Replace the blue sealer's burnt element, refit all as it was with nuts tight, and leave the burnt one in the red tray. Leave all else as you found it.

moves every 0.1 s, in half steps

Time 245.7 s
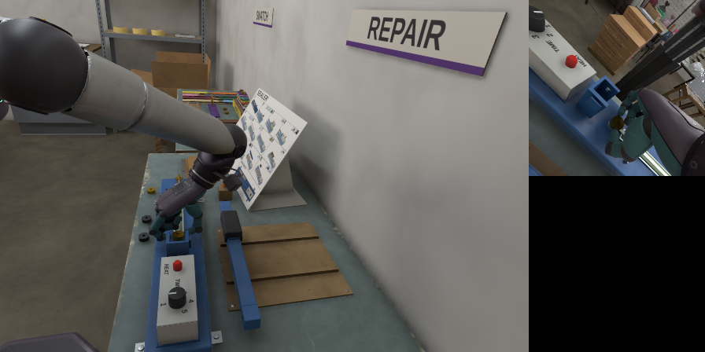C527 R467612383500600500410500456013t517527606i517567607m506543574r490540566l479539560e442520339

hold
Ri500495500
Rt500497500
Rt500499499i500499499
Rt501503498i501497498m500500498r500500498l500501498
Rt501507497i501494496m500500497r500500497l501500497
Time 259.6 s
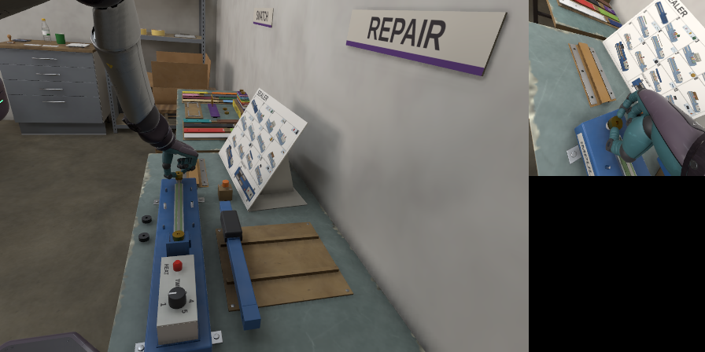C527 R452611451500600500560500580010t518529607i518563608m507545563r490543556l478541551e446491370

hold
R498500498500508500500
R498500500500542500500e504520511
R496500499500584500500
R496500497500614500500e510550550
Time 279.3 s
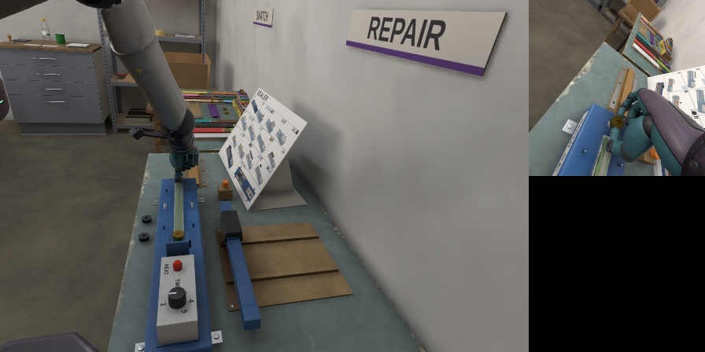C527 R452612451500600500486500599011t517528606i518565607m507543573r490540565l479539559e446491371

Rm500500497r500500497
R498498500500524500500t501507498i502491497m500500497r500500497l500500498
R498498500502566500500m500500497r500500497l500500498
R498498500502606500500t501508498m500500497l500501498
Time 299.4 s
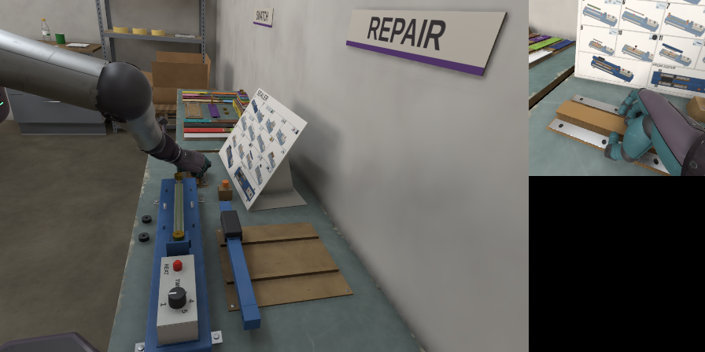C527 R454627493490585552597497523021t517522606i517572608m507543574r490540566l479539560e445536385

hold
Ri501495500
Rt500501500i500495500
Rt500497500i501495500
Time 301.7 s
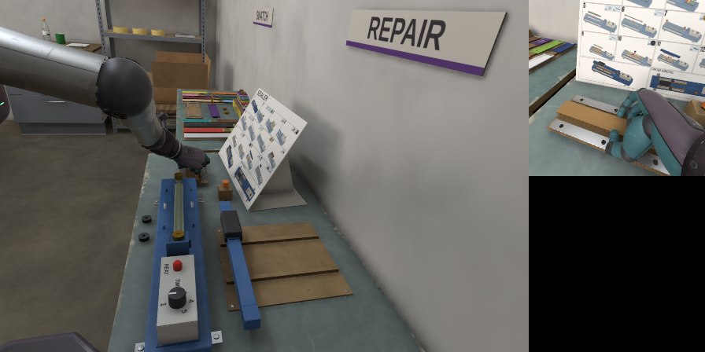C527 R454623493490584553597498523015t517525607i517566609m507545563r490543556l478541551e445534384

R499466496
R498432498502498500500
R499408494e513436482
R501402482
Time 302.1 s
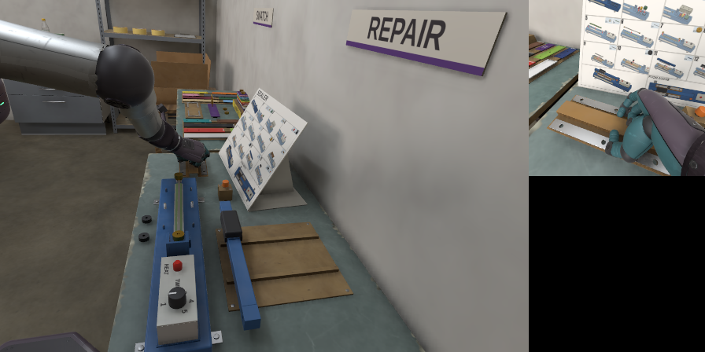C527 R453615493489584553597497523015t517525607i517566609m507545563r490543556l478542551e447528382

R502416462502498500500
R505440434
R505466404
R507484380e496478388
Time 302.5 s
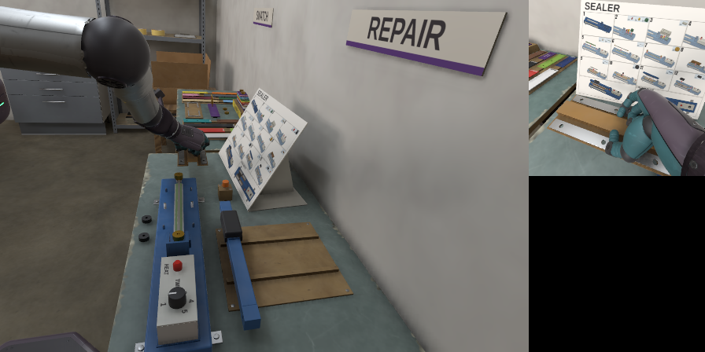C527 R454604484489584554597497524015t517525607i517566609m507545563r490543556l478542551e448518372

R507492365e488482374
R510496360e479484367
R508498360e471482366
R508498360e460484370
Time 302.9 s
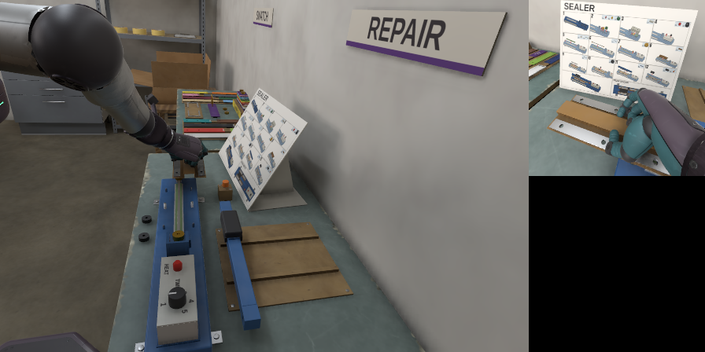C527 R456603464489583554597497524015t517525607i517566609m507545563r490543556l478542551e446515350

R508498360e450482368
R510498360e442478371
R508498360e433476376
R508498362e426474383
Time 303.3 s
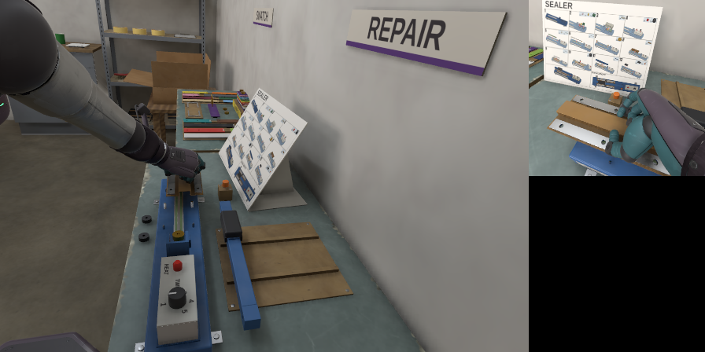C527 R458603438489583554597497524015t517525607i517566609m507545563r490543556l478542551e437512328

R507500365e422478394
R506504386e429486414
R504510412e442496434
R502518448
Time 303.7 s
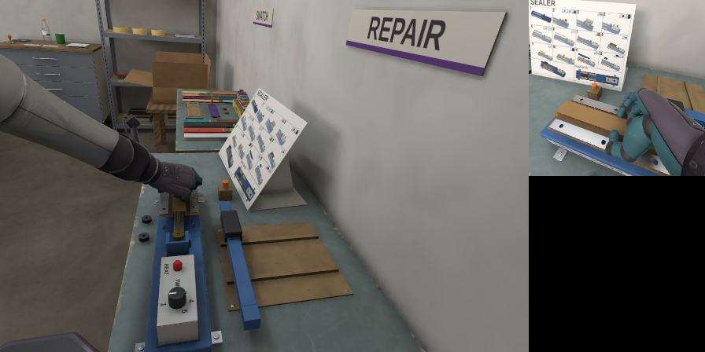C527 R460604418489583554597497524015t517525607i517566609m507545563r490543556l478542551e425510312

R502524474
R499520492
hold
hold
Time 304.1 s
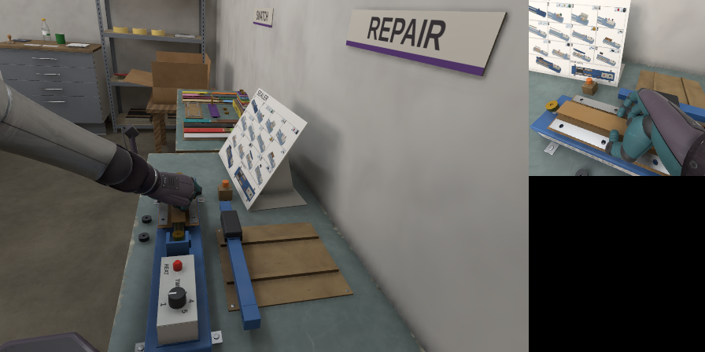C527 R460607414489583554597497524015t517525607i517566609m507545563r490543556l478542551e422513310

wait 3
R500498502
R499498504
hold
hold
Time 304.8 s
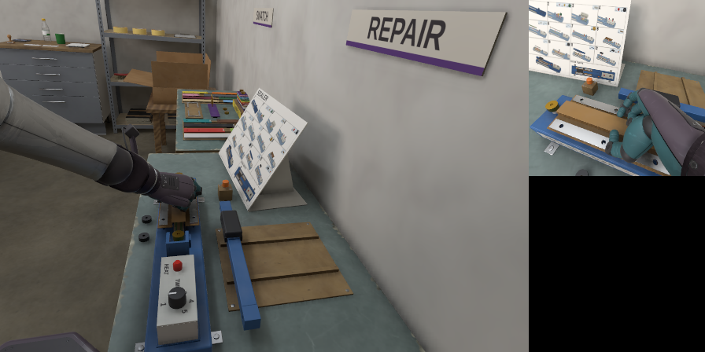C527 R460607415489583554597497524015t517525607i517566609m507545563r490543556l478542551e423513310

hold
R498498500500500502500
R496500499
R498504500
R498508500
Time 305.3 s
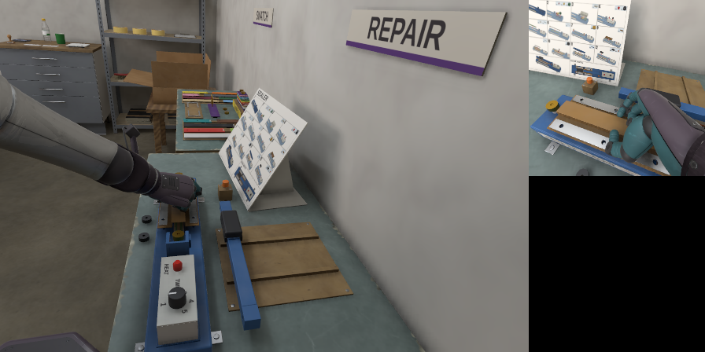C527 R460608415488583554597498524015t517525607i517566609m507545563r490543556l478542551e423512311

R498510500
R498510500
hold
hold
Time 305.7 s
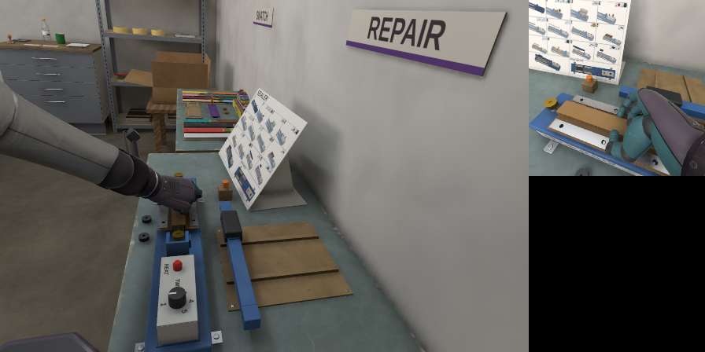C527 R460610415488583554597498524015t517525607i517566609m507545563r490543556l478542551e423515311

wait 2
R498500500
R498502500
R498506500e498508498
R498508500e498510498
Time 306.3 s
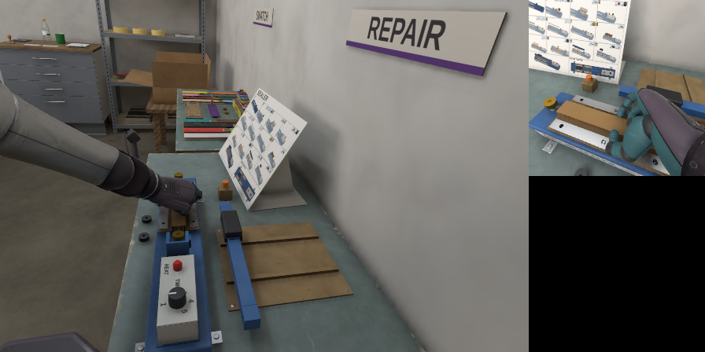C527 R460610415488583554597498524015t517525607i517566609m507545563r490543556l478542551e423515311

R498512500e498514498
R498512500e500516502
R498508500e500512502
R500502500498500500500e500504500
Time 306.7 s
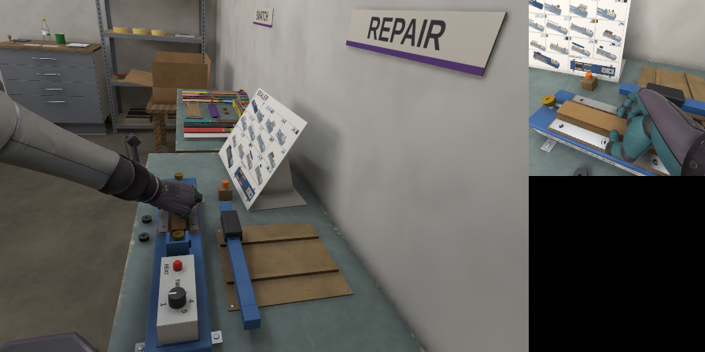C527 R460612415488583554597498524015t517525607i517566609m507545563r490543556l478542551e423518311

Re502502502
hold
Ri502489495
hold
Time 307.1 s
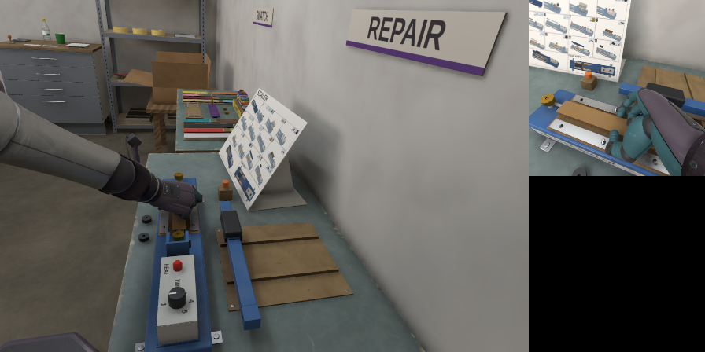C527 R460613415488584553597499524015t517525607i517566609m507545563r490543556l478542551e423518311

R498498500t500506497i501494498
Rt500499500i500499500
Rt500498500i500502500
Rt499495500i499505500
Ri499507500m500499503r500499502l500499502
Rt500498499i500505499m500499506r500496503l500499504
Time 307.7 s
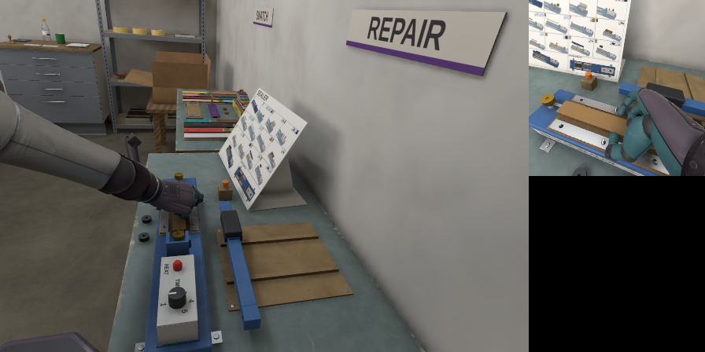C527 R460613415488584553597499524022t516521607i517571609m507544564r490542557l478541552e423518311

R498500500i500502499r500499505l500499503
Rm500500506r500499503l501499505
R496488499m500500506r500501505l501499504
R494466499r500499505l501499505
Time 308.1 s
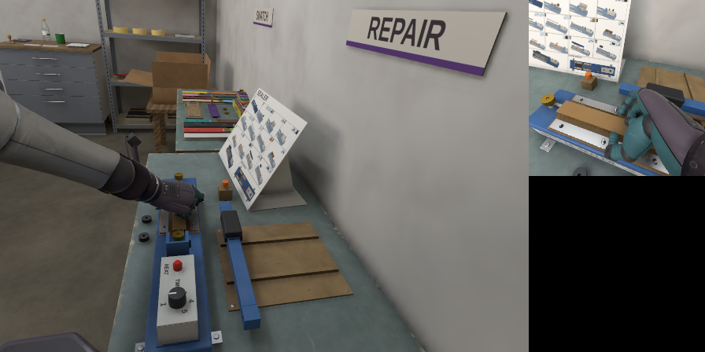C527 R460612415488584553597499524022t517521607i517572608m507544572r490541562l479539557e423518311

R486444500497506504500r500499505
R473430502492516509500r500500502
R461436506483536518500r500500501
R456458509470558525500e567382612
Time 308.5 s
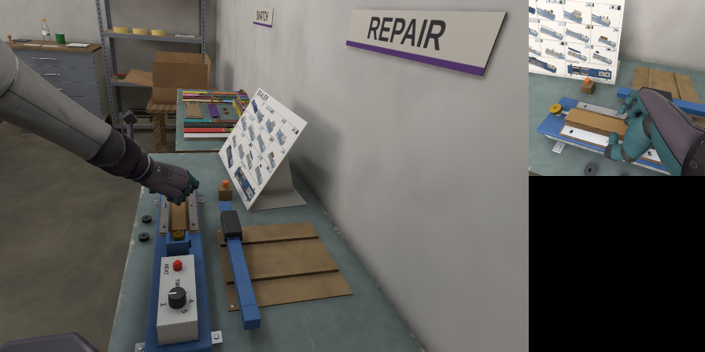C527 R457603415489585551599503516022t517521607i517572608m507544574r490540566l479539560e425504314

R453480513461576530500e582406647
R451496512456586531500m500500501e583442663
R447502512455592529500e575478664
R445508511455596525500e567510663
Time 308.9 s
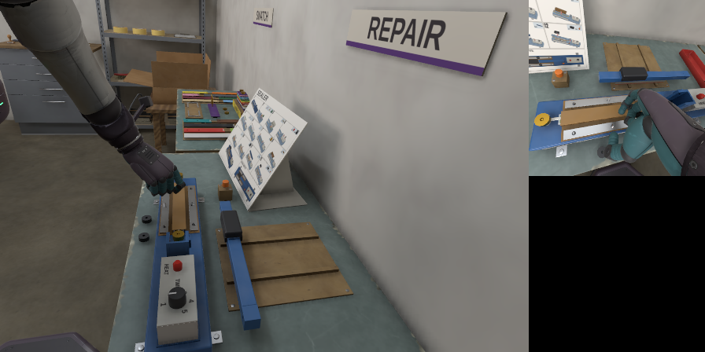C527 R449601416494594533590519461022t517521607i517572608m507544574r490540566l479539560e438492338

R445512511456598521500e556536655
R447516514457598515500e546556645
R453520515460598512500
R457524513461600506500
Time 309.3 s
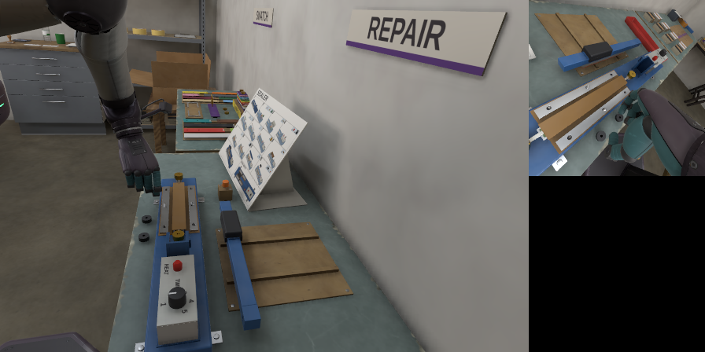C527 R441604418498599512553511416022t517521607i517572608m507544574r490540566l479539560e446499362

R464534510467584501500
R470546507478556500500
R479560505490528500500
R490568500e502560525
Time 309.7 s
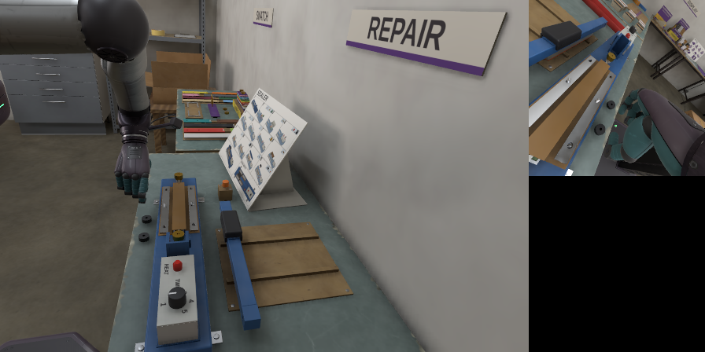C527 R437612419500600500523500403022t517521607i517572608m507544574r490540566l479539560e448509376

R494560499
R498538498
hold
hold
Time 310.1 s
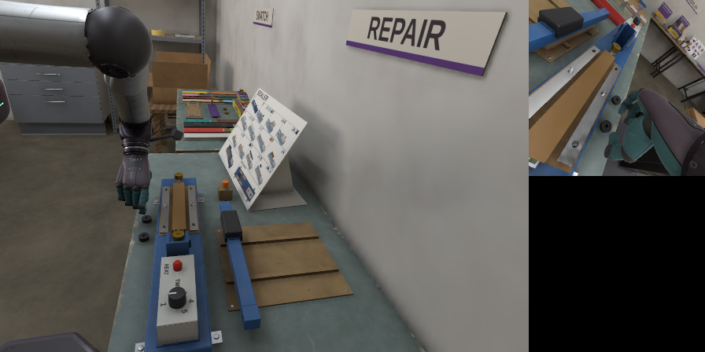C527 R437618419500600500522500403022t517521607i517572608m507544574r490540566l479539560e448515378

R498500498
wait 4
R499498496
hold
hold
hold
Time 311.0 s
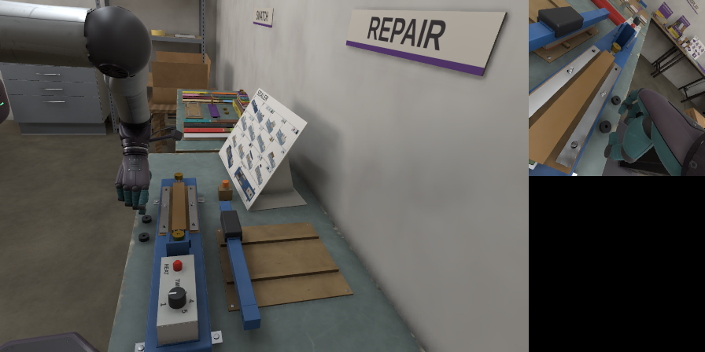C527 R436618418500600500523500403022t517521607i517572608m507544574r490540566l479539560e448515377

hold
R500522498
R500544498
R500558498
R500552500
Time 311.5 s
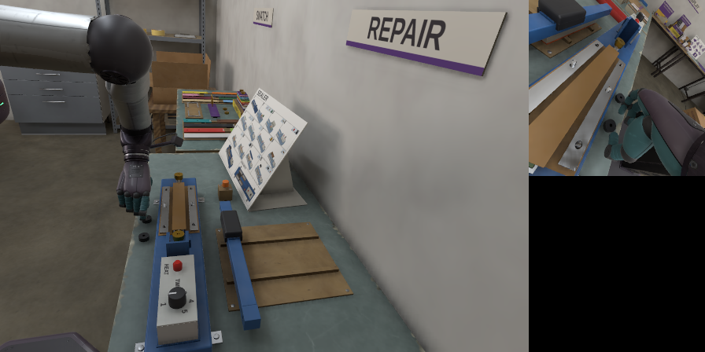C527 R437624418500600500522500403022t517521607i517572608m507544574r490540566l479539560e448519379

R498534498
R498516498500498498500
R498504498
hold
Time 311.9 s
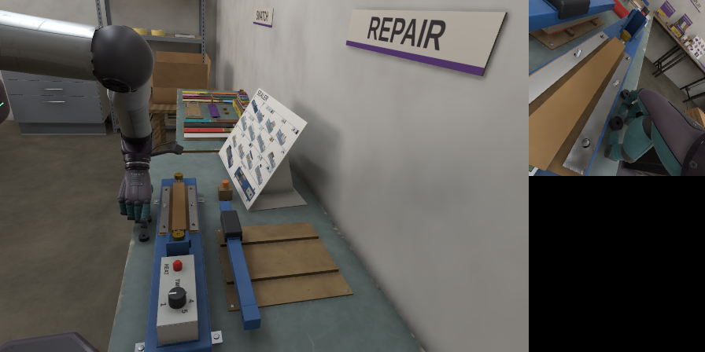C527 R437628418500600500523500403022t517521607i517572608m507544574r490540566l479539560e448522380

R498498500500500500500
R498498498
Rt501505500i501495500
hold
Ri500495500
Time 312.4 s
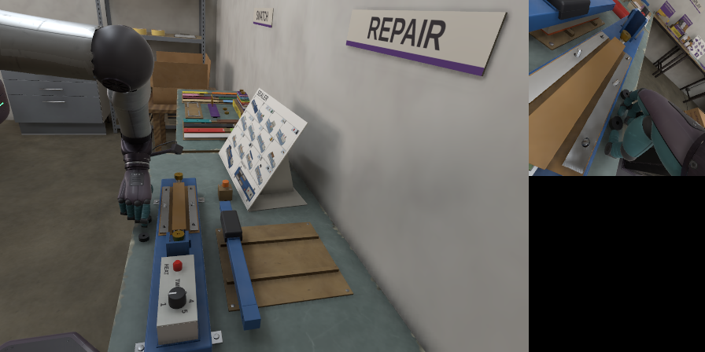C527 R437628418500600500523500403016t517525607i518568608m507544574r490540566l479539560e448522380

Rt500502500i500495500
Ri501495500
Rt500502500i501495500
Rt500503500i500495500
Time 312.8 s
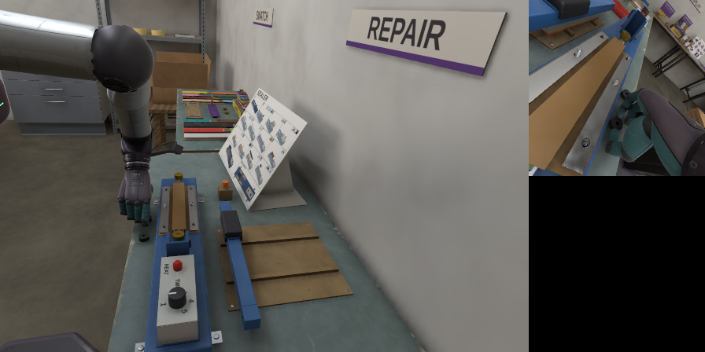C527 R437628418500600500523500403011t517527607i518563608m507544574r490540566l479539560e448522380

Rt500501500i500499500
Rt500501499i500498499m500500499l500500499
Rt500504498i501496497m500500497r500500497l500500497
Rt500506498i501494497
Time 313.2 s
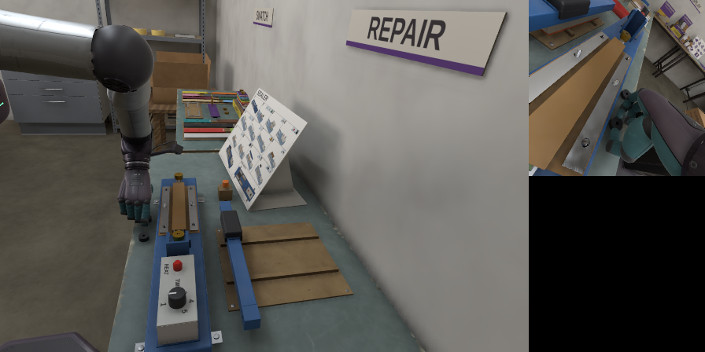C527 R437628418500600500523500403010t517528606i518562608m507544573r490540564l479539558e448522380

Rm500500497r500500497l501500497
R498496500t500506498i501492497m500500497r500500497l501501497
R498490500m500500497r500500497
R498480500m500500497r500500497l500500498
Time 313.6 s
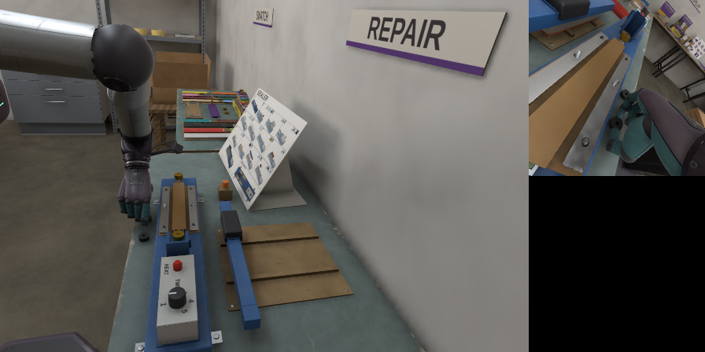C527 R437628419500600500523500403010t517529607i518562608m507544569r490540561l479540555e448521380

R498470498m500500497r500500497l500500498
R498460498e503480484
R500450498m500500497r500501498l500501498e503472484
R500454498
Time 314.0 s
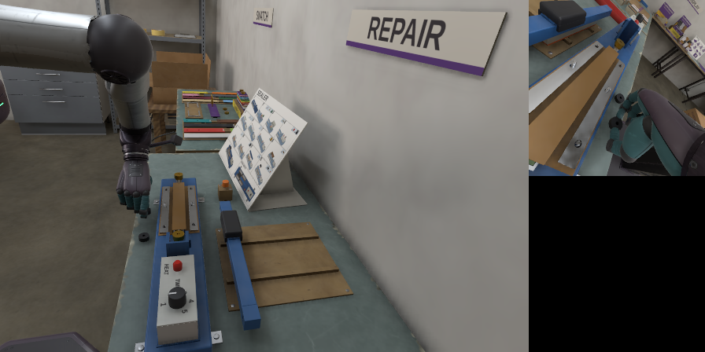C527 R437621419500600500523500403010t517529607i518562608m507544566r491540558l479540553e448518378

R498470498m500500497r499501498l500501498
R498486500
hold
Rm500501499r500502499l500501499
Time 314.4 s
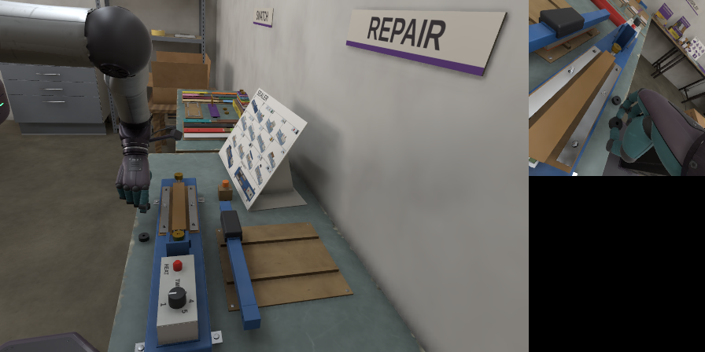C527 R437618419500600500523500403010t517529607i518562608m507544563r490541556l478541551e448515378

hold
R498492498
R498454498
R502414498500496500500
R514404498500474500500
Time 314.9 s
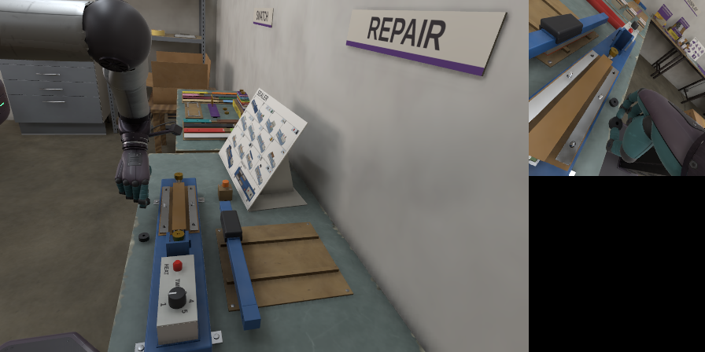C527 R437613419500600500524500403010t517529607i518562608m507545563r490543556l478542550e448511377

R527424496500444500500e493426479
R541456496500412500500e492434474
R549478498500390500500e492436464
R555490499500376500500e487434457
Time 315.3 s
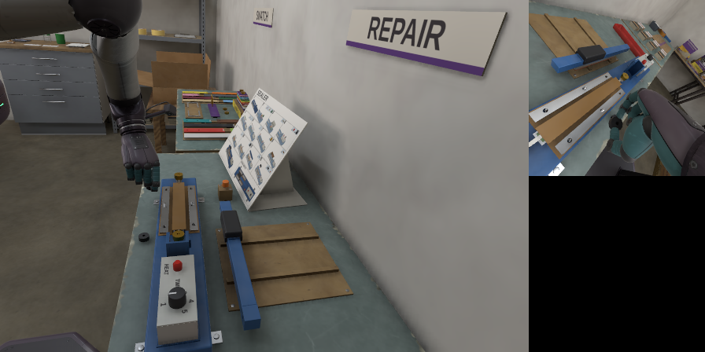C527 R443603419500600500561500421010t517529607i518562608m507545563r490543556l478542550e447499372

R557496497500372500500e483432443
R559498497500370500500e477432429
R559498497500370500500e471434418
R559498499500370500500e465438413
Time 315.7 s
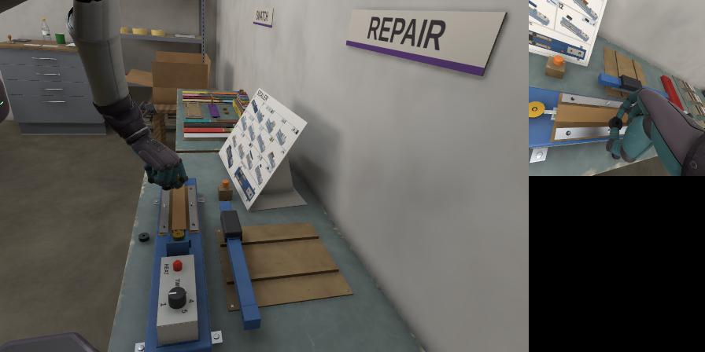C527 R452602419500600500596500474010t517529607i518562608m507545563r490543556l478542550e444488362

R559498501502370500500
R557500501502368500500
R553502500502372500500
R543510497502394500500
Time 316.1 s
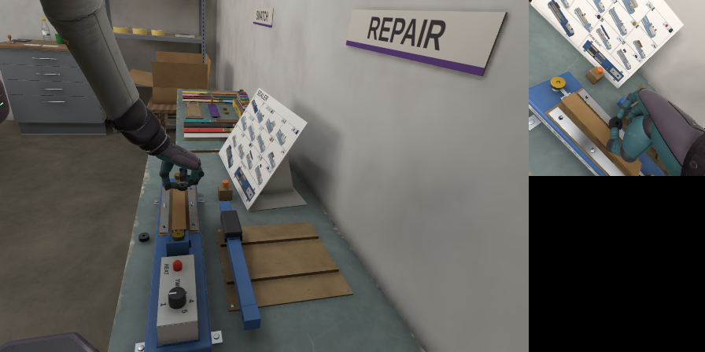C527 R463603420500600499584501555010t517529607i518562608m507545563r490543556l478542550e438479350

R533518495502424500500
R521530495502458500500
R511534498
R502528498
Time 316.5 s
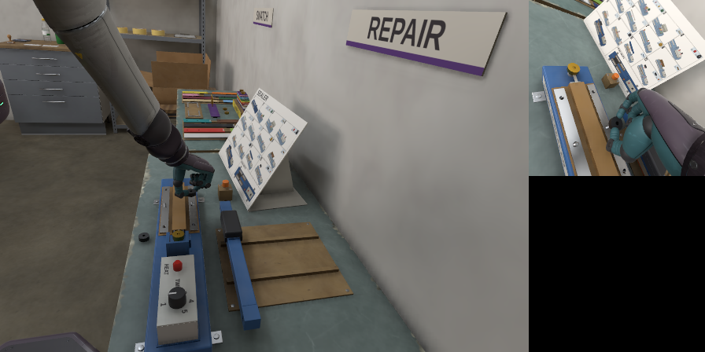C527 R467606419500600499561501580010t517529607i518562608m507545563r490543556l478542550e438483346

R500514500
hold
hold
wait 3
R498502500
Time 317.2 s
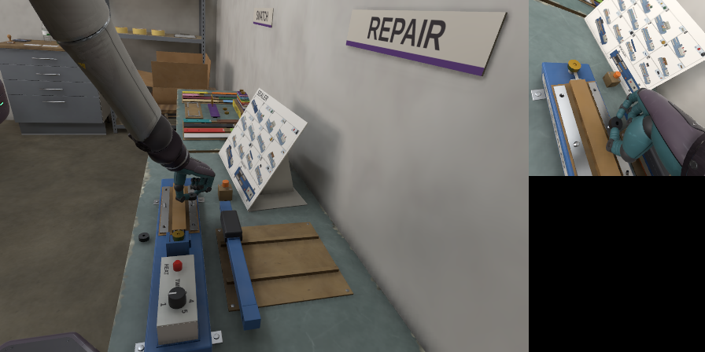C527 R468609419500600500560500580010t517529607i518562608m507545563r490543556l478542550e439485345

R498504498
R498506498
R499504496
R498502498
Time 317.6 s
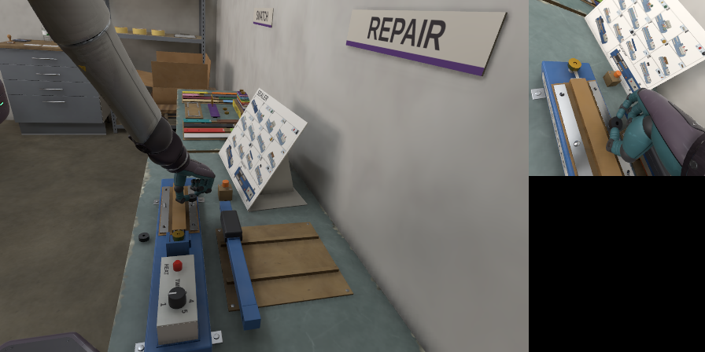C527 R468609419500600500560500580010t517529607i518562608m507545563r490543556l478542550e439486345

R500500500
R500500502
R497500504500498500500
hold
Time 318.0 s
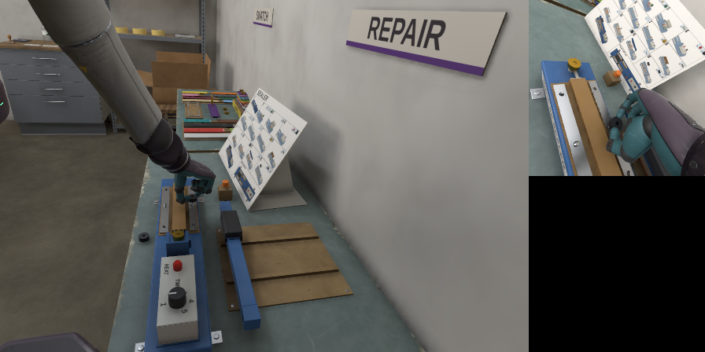C527 R468610419500600500560500580010t517529607i518562608m507545563r490543556l478542550e439487345

R494500501
R494500497
hold
R499500496
